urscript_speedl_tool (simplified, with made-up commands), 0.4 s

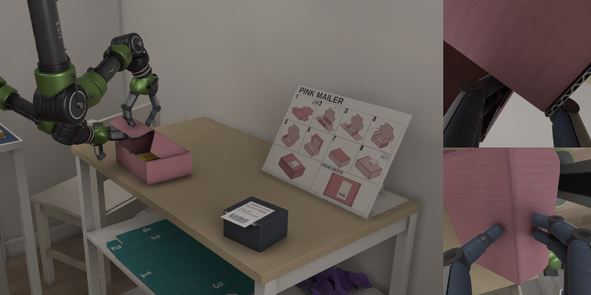R -252 508 1607, -15 98 -11, -80 -18 -56, 40, tips 0 -29 145, 12 28 146, -12 28 147. L -290 590 1712, 93 10 35, -34 52 78, 0, tips 0 8 144, 12 -3 145, -12 -11 147. Base. Camera 1481, 0 35 94, 100 0 0

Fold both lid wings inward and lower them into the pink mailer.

right: speedl(in_tool([0.000, 0.000, 0.000, 0.00, 0.00, 0.00]), a=5)
right: rq_move(175)
right: set_thumb([0.000, 0.000, 0.000])
right: set_index([0.000, 0.000, 0.000])
right: set_middle([0.000, 0.000, 0.000])
left: speedl(in_tool([0.000, 0.000, 0.000, 0.00, 0.00, 0.00]), a=5)
left: rq_move(247)
left: set_thumb([0.000, 0.044, 0.015])
left: set_index([0.000, -0.055, 0.028])
left: set_middle([0.000, -0.072, 0.032])
set_base([0.000, 0.000, 0.000])
